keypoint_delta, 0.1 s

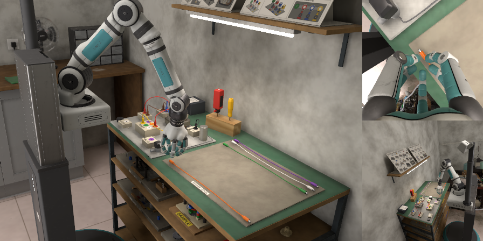R -19 748 1445, -10 98 15, 56 18 -81, 27, tips 0 -22 147, 21 -7 147, 13 18 147, -13 17 147, -21 -7 147. Base. Camera 817, 1 38 92, 100 -2 0

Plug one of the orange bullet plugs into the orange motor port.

R502524499498498504502500496t500499500i500500500m500501500r500500500l499500500 B500500500
